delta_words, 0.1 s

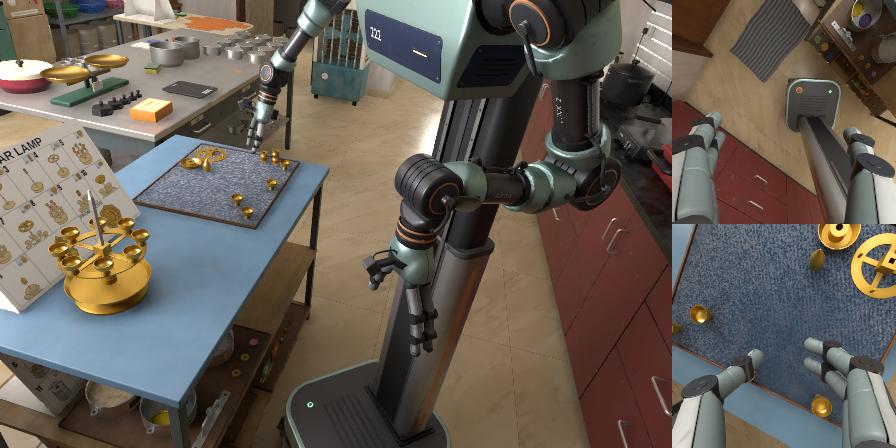R -206 620 1363, -24 96 -15, -25 9 96, 44, tips 0 -31 145, 12 30 147, -12 30 147. L 153 510 529, 0 100 0, -43 0 90, 126, tips 0 75 145, 12 -74 147, -12 -74 147. Base. Camera 1526, 6 55 83, 99 -10 0

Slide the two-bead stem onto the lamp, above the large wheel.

R right 28 down 7 away 55 tipaway 3 cw 19 tipleft 1 close 1t500500500i500500500m500500500 L right 0 B500500500
